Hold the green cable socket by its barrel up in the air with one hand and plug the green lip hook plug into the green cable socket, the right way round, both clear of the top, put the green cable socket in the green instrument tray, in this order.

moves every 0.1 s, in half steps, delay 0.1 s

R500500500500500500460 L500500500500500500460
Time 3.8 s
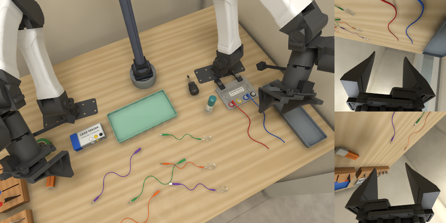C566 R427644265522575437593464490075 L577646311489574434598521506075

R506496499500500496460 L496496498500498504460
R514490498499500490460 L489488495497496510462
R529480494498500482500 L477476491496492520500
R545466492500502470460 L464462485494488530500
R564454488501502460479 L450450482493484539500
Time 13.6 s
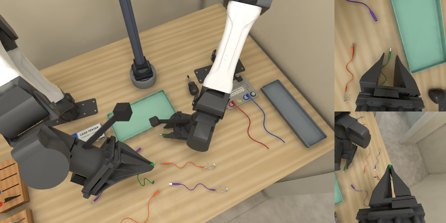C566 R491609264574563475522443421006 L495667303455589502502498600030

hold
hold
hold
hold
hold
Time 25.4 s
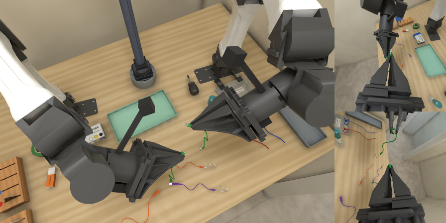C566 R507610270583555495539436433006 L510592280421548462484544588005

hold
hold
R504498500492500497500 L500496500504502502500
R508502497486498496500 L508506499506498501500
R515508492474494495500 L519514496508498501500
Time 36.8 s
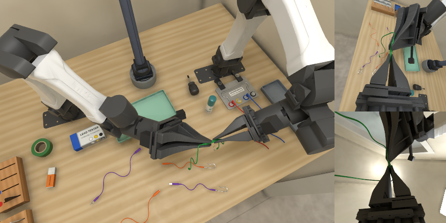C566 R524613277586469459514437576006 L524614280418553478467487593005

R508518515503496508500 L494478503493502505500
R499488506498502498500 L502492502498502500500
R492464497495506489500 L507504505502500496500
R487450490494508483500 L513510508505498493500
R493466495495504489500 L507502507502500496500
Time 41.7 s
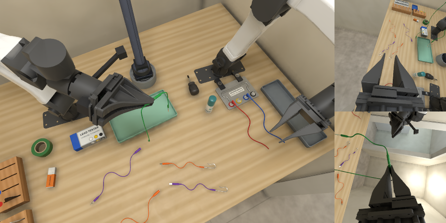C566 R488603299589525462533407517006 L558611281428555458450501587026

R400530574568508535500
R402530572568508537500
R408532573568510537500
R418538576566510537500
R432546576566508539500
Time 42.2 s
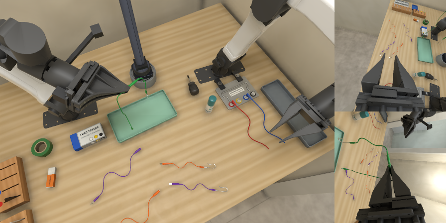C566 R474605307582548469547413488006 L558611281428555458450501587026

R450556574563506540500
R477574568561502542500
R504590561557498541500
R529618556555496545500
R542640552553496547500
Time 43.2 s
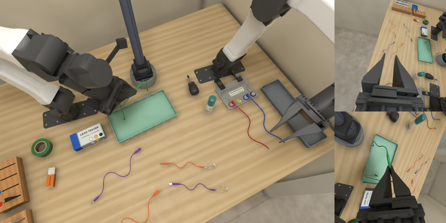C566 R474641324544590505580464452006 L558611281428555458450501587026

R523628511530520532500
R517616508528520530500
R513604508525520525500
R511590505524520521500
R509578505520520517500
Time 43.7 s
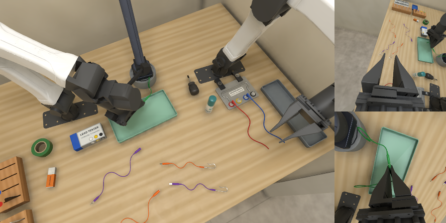C566 R476662325524596515581489442006 L558611281428555458450501587026

R505566505518518514500
R504556502517516512500
R504544502513514510500
R506534503
hold
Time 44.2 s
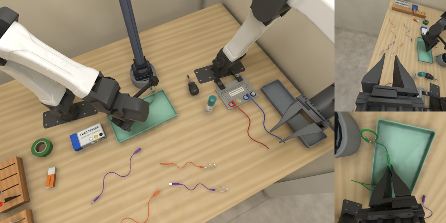C566 R476672326516596521577501436006 L558611281428555458450501587026

R502518502506506503500
hold
hold
hold
hold
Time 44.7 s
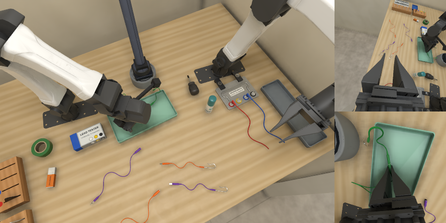C566 R478672326518596523576502435006 L558611281428555458450501587026

hold
hold
hold
hold
hold
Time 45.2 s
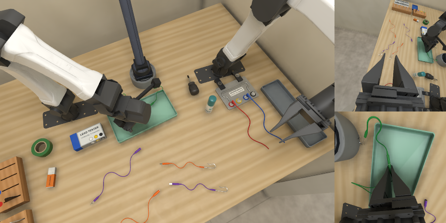C566 R478672326518596523576502435006 L558611281428555458450501587026

hold
hold
hold
hold
hold
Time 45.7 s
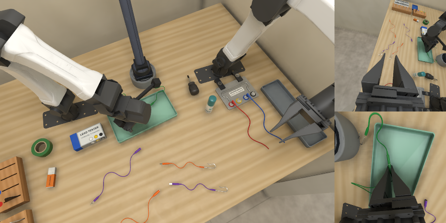C566 R478672326518596523576502435006 L558611281428555458450501587026

hold
hold
hold
hold
hold
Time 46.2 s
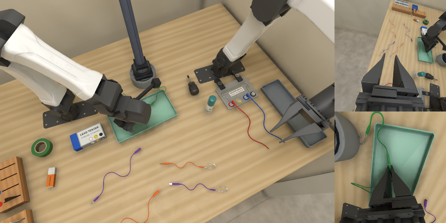C566 R478672326518596523576502435006 L558611281428555458450501587026

hold
hold
hold
hold
hold
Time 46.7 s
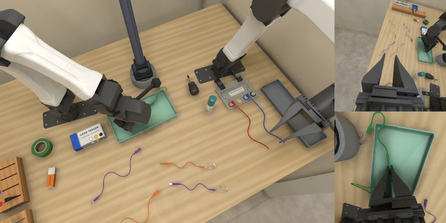C566 R478672326518596523576502435006 L558611281428555458450501587026

hold
hold
hold
hold
hold
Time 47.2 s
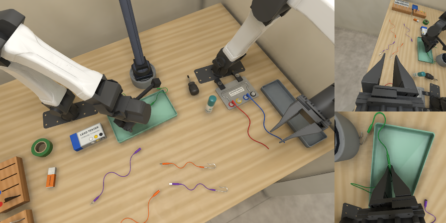C566 R478672326518596523576502435006 L558611281428555458450501587026

hold
hold
hold
hold
hold
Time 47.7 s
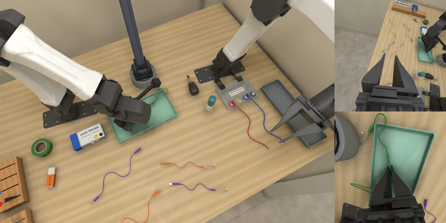C566 R478672326518596524576502435006 L558611281428555458450501587026

hold
hold
hold
hold
hold
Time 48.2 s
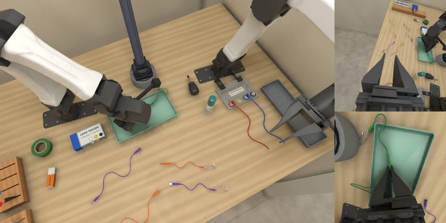C566 R478672326518596524576502435006 L558611281428555458450501587026

hold
hold
hold
R490524497
R491530495
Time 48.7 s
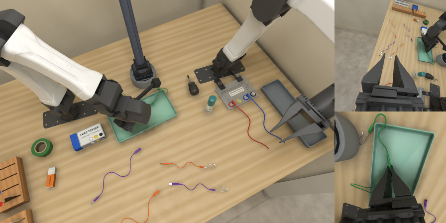C566 R478672326518596524576502435006 L558611281428555458450501587026

hold
hold
hold
hold
hold
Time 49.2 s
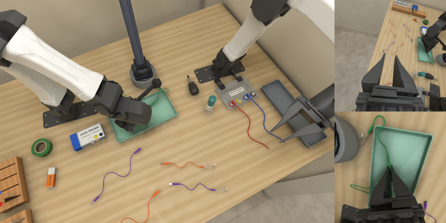C566 R479672327519595525575502434006 L558611281428555458450501587026

hold
hold
hold
R490510499497502506510
R496492501500500502509
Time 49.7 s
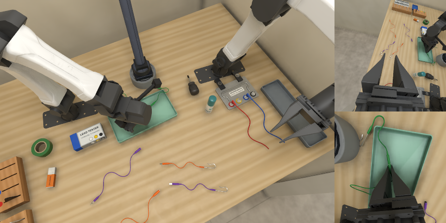C566 R479672327519595525575502434007 L558611281428555458450501587026

R496486501500500502500
R496482501
R496478500
R499470496500502500500
R501450492501504494500
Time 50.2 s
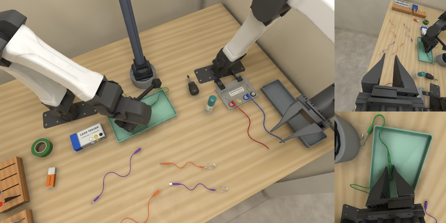C566 R478671327518595526576504435015 L558611281428555457450501587026

R499430490503508490500
R490404487506512485500
R478384485511516479500
R463372487517520474500
R449370492522522471500
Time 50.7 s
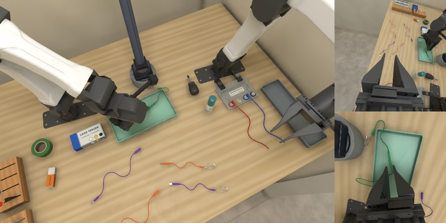C566 R478661324526593525572498431015 L558611281428555457450501587026

R436382500524524467500
R426396509525522465500
R421416520525520463500
R419440532525518465500
R427460539524514469500
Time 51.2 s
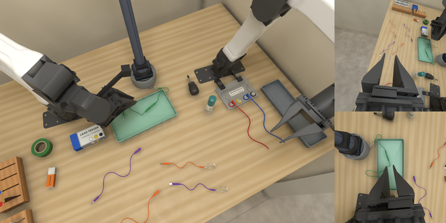C566 R469641320551583524558487419015 L558611281428555457450501587026

R440470541522512471500
R455478537517508474500
R468484532515504480500
hold
hold
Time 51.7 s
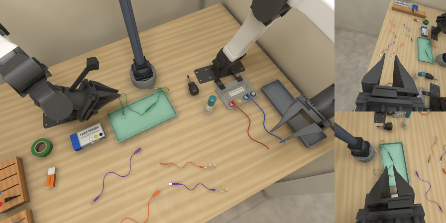C566 R461636323566572523548484414015 L558611281428555457450501587026

hold
hold
R495504511506498499500
hold
hold
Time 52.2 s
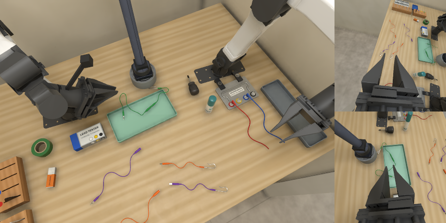C566 R460635325568569525548484414015 L558611281428555457450501587026

hold
hold
hold
hold
hold
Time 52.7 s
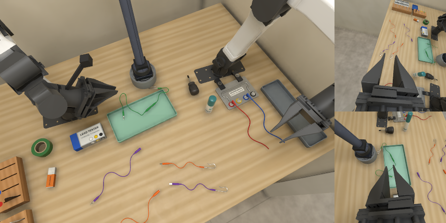C566 R460635325568569525548484414015 L558611281428555457450501587026

hold
hold
hold
hold
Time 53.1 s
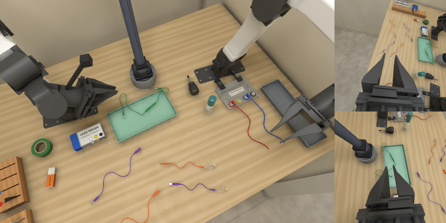C566 R460635325568569525548484414015 L558611281428555457450501587026

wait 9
R495506507
done
